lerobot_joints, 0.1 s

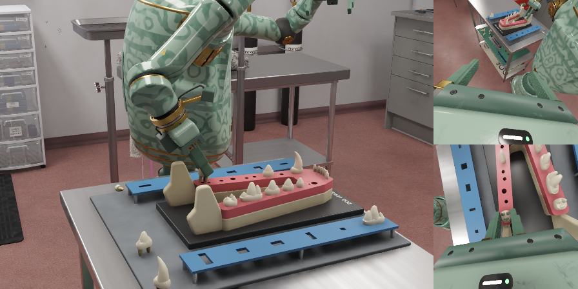R joints -27 136 -97 119 39 91 152, 110 -543 100, 46 23 -86, 44 -90 0, 21. L joints 77 38 -27 102 -99 118 -77, 434 133 341, -18 -82 -54, -96 26 -8, 110. Torso joints 288. Base. Camera 183 -1660 531, -4 95 -32, 100 4 1
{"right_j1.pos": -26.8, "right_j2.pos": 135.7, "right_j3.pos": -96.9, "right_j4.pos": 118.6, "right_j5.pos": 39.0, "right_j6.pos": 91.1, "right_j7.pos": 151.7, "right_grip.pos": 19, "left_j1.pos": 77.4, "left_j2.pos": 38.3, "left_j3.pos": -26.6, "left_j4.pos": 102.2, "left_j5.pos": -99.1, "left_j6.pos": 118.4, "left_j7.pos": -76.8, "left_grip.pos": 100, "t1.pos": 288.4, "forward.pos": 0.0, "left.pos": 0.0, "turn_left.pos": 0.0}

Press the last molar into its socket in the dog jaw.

{"right_j1.pos": -27.3, "right_j2.pos": 135.9, "right_j3.pos": -96.7, "right_j4.pos": 119.5, "right_j5.pos": 39.3, "right_j6.pos": 90.3, "right_j7.pos": 151.5, "right_grip.pos": 0, "left_j1.pos": 77.5, "left_j2.pos": 38.3, "left_j3.pos": -26.6, "left_j4.pos": 102.2, "left_j5.pos": -99.1, "left_j6.pos": 118.4, "left_j7.pos": -76.8, "left_grip.pos": 100, "t1.pos": 288.3, "forward.pos": -0.1, "left.pos": 0.1, "turn_left.pos": 0.0}
